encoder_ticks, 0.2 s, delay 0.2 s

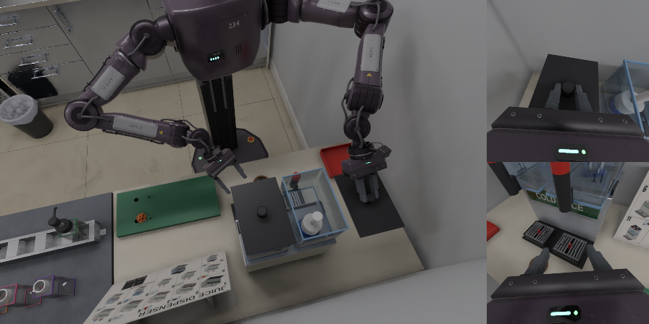R joints 47 64 -93 126 9 -43 -111, 473 -115 159, 74 31 -60, 38 -92 0, 74. L joints 98 44 -104 86 -39 -24 -60, 733 209 320, 78 -5 -63, -7 -100 0, 27. Torso joints 799. Base. Camera 856 -222 1068, -44 16 -88, 39 92 -2
2587,2775,989,3476,2149,1555,788,74,3163,2549,864,3027,1599,1776,1370,27,799,0,0,2048

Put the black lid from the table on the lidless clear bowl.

2587,2775,990,3475,2149,1556,789,74,3232,2505,932,3054,1443,1771,1461,14,799,0,0,2048
